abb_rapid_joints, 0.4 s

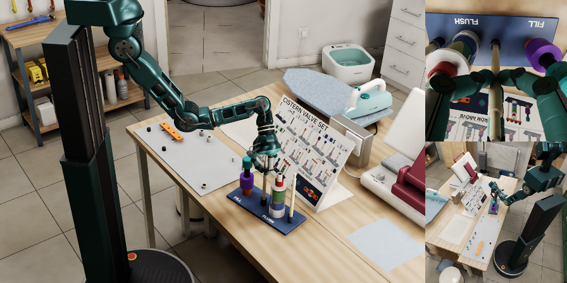R joints -12 26 79 -39 -94 -110, 543 25 184, -1 0 -100, -43 90 0, 7, tips 0 -12 152, 9 5 152, -11 7 151. Torso joints 836. Base. Camera 620 -1556 1431, -14 80 -58, 99 16 -1
MoveAbsJ [-11.7,26.4,78.7,-38.9,-93.7,-110.5], vmax, fine, tool0;
g_MoveTo 7.3;
Set_thumb [0.0,-11.9,151.6];
Set_index [9.3,5.4,151.7];
Set_middle [-11.5,6.6,151.2];
Set_torso [835.9];
Set_base [0.0,0.0,0.0];

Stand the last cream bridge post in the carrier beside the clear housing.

MoveAbsJ [-11.7,26.2,77.4,-38.9,-92.3,-109.4], vmax, fine, tool0;
g_MoveTo 4.8;
Set_thumb [0.0,-13.0,151.5];
Set_index [10.3,5.4,151.6];
Set_middle [-12.5,6.6,151.1];
